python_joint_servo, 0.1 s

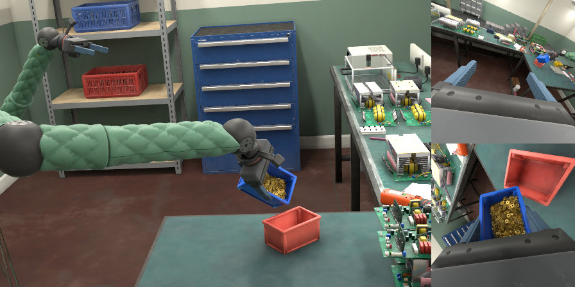R joints 70 98 -79 88 -70 46 51, 650 -882 156, 60 11 -79, -73 -33 -60, 82. L joints 47 37 -23 132 -115 65 19, 684 79 417, 57 -78 -27, -79 -61 11, 110. Torso joints 593. Camera -327 -1942 761, 57 76 -32, 78 -62 -8
right.servo_j([1.224, 1.709, -1.380, 1.544, -1.229, 0.804, 0.896])
right.gripper.move(0.082)
left.servo_j([0.822, 0.647, -0.409, 2.296, -2.003, 1.130, 0.338])
left.gripper.move(0.110)
torso.move(0.593)

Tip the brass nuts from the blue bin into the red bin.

right.servo_j([1.228, 1.708, -1.382, 1.528, -1.177, 0.817, 0.876])
right.gripper.move(0.072)
left.servo_j([0.821, 0.648, -0.408, 2.297, -2.003, 1.129, 0.337])
